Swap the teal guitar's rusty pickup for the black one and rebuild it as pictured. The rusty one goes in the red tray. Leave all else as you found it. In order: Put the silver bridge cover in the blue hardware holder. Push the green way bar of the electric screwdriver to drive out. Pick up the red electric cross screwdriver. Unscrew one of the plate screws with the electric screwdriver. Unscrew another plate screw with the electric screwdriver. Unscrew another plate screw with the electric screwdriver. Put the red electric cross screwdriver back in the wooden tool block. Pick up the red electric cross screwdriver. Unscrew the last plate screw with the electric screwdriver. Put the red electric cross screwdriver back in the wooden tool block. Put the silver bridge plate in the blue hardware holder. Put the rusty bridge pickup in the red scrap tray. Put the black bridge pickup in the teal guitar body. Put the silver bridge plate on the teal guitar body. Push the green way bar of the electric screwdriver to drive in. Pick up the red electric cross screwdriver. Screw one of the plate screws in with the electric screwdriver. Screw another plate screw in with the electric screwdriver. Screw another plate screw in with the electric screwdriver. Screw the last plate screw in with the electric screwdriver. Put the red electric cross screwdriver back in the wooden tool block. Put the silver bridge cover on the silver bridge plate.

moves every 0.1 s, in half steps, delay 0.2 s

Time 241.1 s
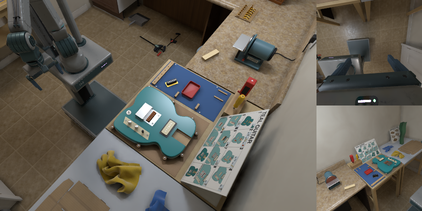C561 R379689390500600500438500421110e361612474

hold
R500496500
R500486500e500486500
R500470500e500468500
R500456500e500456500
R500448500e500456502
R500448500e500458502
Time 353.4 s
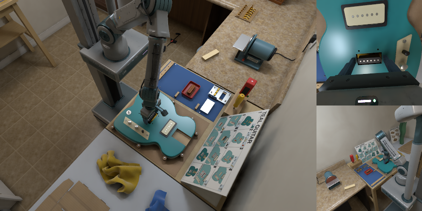C561 R496738368500600500442500419084e502612424

hold
R502476500
R509454505500500500518
R538452517498500500500
R570466532498500498500
R595484541498500498500
R601498546497500495500e533506553
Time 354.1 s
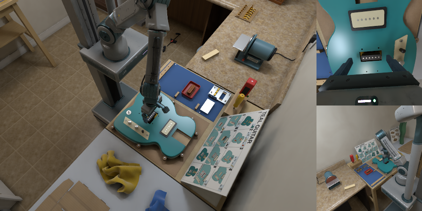C561 R501730370500600499442500419102e502607433

R603506546
R605508546499500496500
R605510546499500496500
R603510546497500495500
R603510546497500495500e534526547
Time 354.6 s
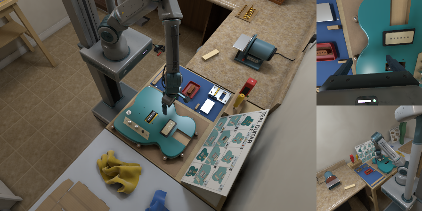C561 R528730382504600497442500419102e510610445

R603510546497500495500e534530545
R603510546497500495500e533532543
R603510544499500496500e531534539
R601512544499500496500e531538537
R601514546497500495500e529540536
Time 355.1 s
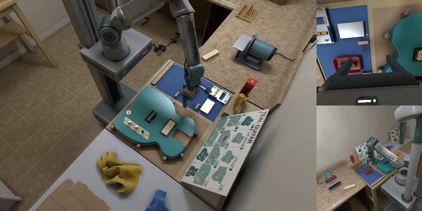C561 R555733394507600494441499419102e519618457

R603514546497500495500e530544534
R603512546497500495500e528548530
R599512544499500494500e527550526
R589512540499500496500
R571508530499500496500
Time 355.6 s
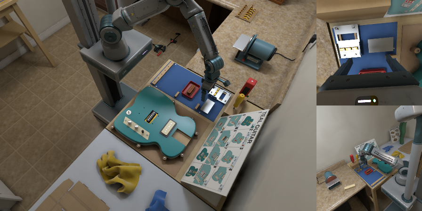C561 R582737406510599492441499419102e527631466

R550506521
R525504511498500498500
hold
hold
hold
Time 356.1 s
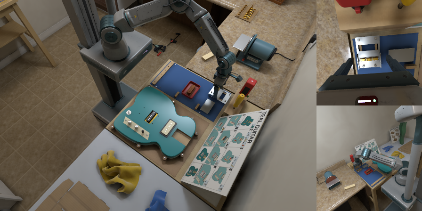C561 R596739412512599491441500419102e530638468

hold
hold
hold
R500514498
R500530498
R500536498
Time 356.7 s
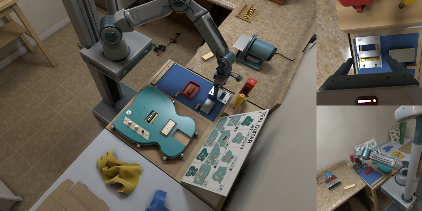C561 R596739412513599490441500419102e531638468

R500530498
R500518500
hold
hold
R498500500500500500460
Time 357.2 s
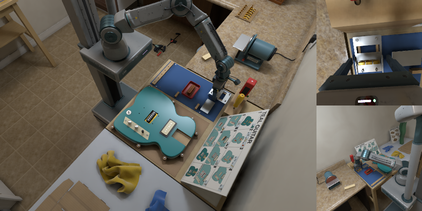C561 R596746412512599490441500419102e532641467

R500500500500500500460
R500500500500500500460
R500498498500500500490
R500498498500500500490
R500498500500500500490
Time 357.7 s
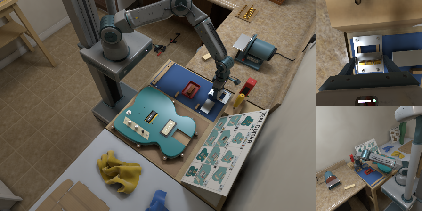C561 R596746411512599491441500419083e532641467

hold
hold
hold
hold
hold
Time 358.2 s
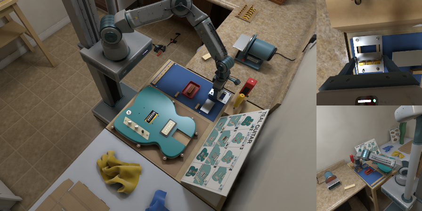C561 R596746412512599491441500419083e532641467

hold
R498498498
hold
hold
hold
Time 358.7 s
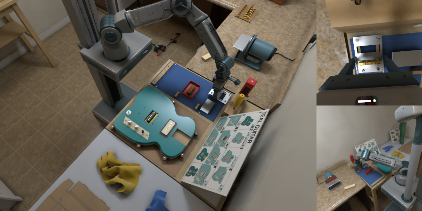C561 R596746411512599491441500419083e532641466

hold
R496496499
R492494497
R490494497
R492494497
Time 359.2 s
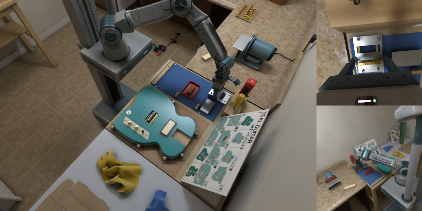C561 R595745411512599491441500419083e532641466

R496492499
R498492500
R498492500
R498494500
R500492500
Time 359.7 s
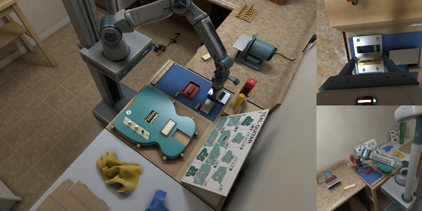C561 R594744411512599491441500419083e531639466

R500490500
R500482500
R498474500
R496460499
R488450496e486470510
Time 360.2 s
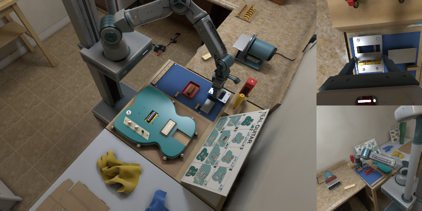C561 R594740411512599491441500419083e530637467

R461448487e479456507
R431456474e470442500
R408468463
R400480460
R398490462
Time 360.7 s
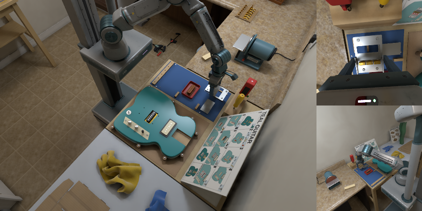C561 R581729406513599491441500419083e524624467

R398490462
R396488462e462454471
R396488462e462458471
R398490462e460460466
R398490462e459460462
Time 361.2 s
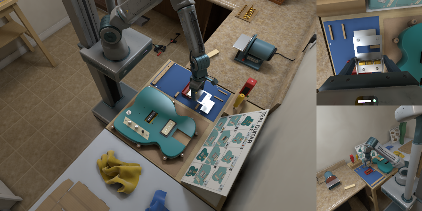C561 R554727396513599490441500419083e513611459

R396490462e457464460
R396488462500500500500e455466460
R396490462e455470460
R398490460e455474458
R398492462e455478458
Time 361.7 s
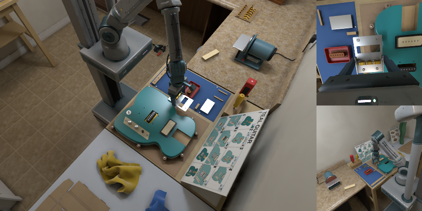C561 R525724385513599491441500419083e502601449

R396492462e455480458
R396494462e455484458
R398496460e458488456
R406508465e466496453
R421520471e474504450
